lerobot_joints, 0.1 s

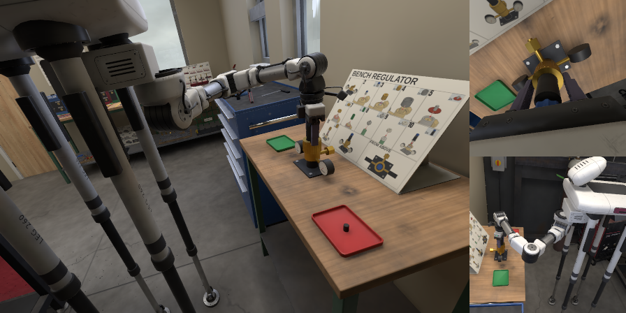R joints -55 89 83 119 -93 -97 132, 660 -29 964, -1 0 -100, -27 -96 0, 58. Torso joints 664. Base. Camera 309 -633 1282, 12 88 -46, 96 -22 -17
{"j1.pos": -55.3, "j2.pos": 89.1, "j3.pos": 82.7, "j4.pos": 119.1, "j5.pos": -93.4, "j6.pos": -97.1, "j7.pos": 132.0, "grip.pos": 52, "t1.pos": 663.7, "forward.pos": 0.0, "left.pos": 0.0, "turn_left.pos": 0.0}

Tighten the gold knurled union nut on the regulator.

{"j1.pos": -55.4, "j2.pos": 89.2, "j3.pos": 82.7, "j4.pos": 119.1, "j5.pos": -93.3, "j6.pos": -97.0, "j7.pos": 131.9, "grip.pos": 66, "t1.pos": 663.7, "forward.pos": 0.1, "left.pos": -0.1, "turn_left.pos": 0.0}
